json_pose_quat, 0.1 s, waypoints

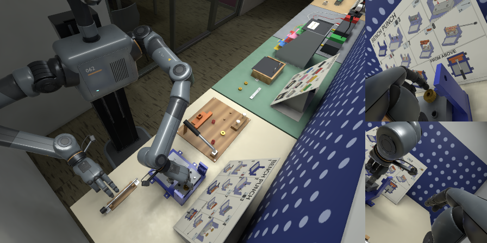R 479 -245 139, 49 8 -87, 86 13 50, 96, tips 17 -13 122, 29 106 123, 6 107 125, -13 40 67. L 642 2 65, 14 11 -98, -77 -61 -18, 50, tips 17 -1 124, 28 -91 125, 6 -44 75, -13 -40 67. Base. Camera 822 -183 874, -44 40 -80, 64 77 4
{"right": {"position": [0.479, -0.245, 0.139], "rotation": [0.166, 0.632, 0.732, 0.195], "gripper": 0.096, "thumb": [0.017, -0.013, 0.122], "index": [0.029, 0.106, 0.123], "middle": [0.006, 0.107, 0.125], "ring": [-0.013, 0.040, 0.067]}, "left": {"position": [0.642, 0.002, 0.065], "rotation": [0.080, -0.897, 0.434, -0.039], "gripper": 0.050, "thumb": [0.017, -0.001, 0.124], "index": [0.028, -0.091, 0.125], "middle": [0.006, -0.044, 0.075], "ring": [-0.013, -0.040, 0.067]}, "base": [0.000, 0.000, 0.000]}

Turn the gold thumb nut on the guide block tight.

{"right": {"position": [0.479, -0.245, 0.140], "rotation": [0.165, 0.635, 0.729, 0.197], "index": [0.029, 0.106, 0.124]}, "left": {"position": [0.640, -0.008, 0.059], "rotation": [0.080, -0.897, 0.434, -0.037], "gripper": 0.044, "thumb": [0.017, -0.006, 0.124], "index": [0.028, -0.086, 0.125], "ring": [-0.013, -0.040, 0.065]}, "base": [0.000, 0.000, -0.001]}
